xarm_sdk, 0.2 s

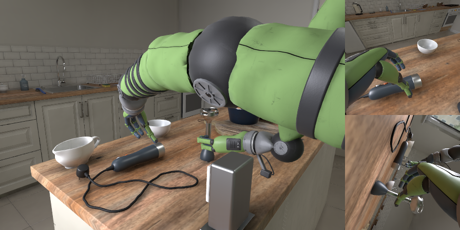R 705 -172 91, 75 -63 -18, 64 76 0, 38, tips 15 14 147, 23 67 144, 6 68 143. L 891 -34 96, -5 -46 -88, -99 10 0, 68, tips 15 1 145, 23 -82 144, 6 -83 144. Camera 320 489 363, 64 -73 -24, -75 -66 0
right.set_servo_cartesian([705.3, -171.7, 91.1, 179.3, 79.7, 139.1])
right.set_gripper_position(275)
right.move_thumb(15.2, 14.1, 146.8)
right.move_index(23.2, 67.2, 143.8)
right.move_middle(6.0, 67.5, 143.4)
left.set_servo_cartesian([890.9, -34.4, 95.7, 179.9, -27.8, -95.8])
left.set_gripper_position(491)
left.move_thumb(15.4, 0.7, 144.8)
left.move_index(23.0, -82.3, 143.8)
left.move_middle(6.0, -82.8, 143.6)

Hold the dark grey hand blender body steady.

right.set_servo_cartesian([705.2, -171.9, 91.5, 179.2, 79.7, 139.1])
right.set_gripper_position(274)
right.move_thumb(15.3, 13.9, 146.7)
right.move_index(23.5, 67.0, 144.1)
right.move_middle(6.0, 67.7, 143.5)
left.set_servo_cartesian([890.8, -34.6, 95.5, 179.8, -27.8, -95.8])
left.move_thumb(15.2, 2.1, 144.0)
left.move_index(23.0, -82.5, 143.8)
left.move_middle(6.0, -82.6, 143.7)
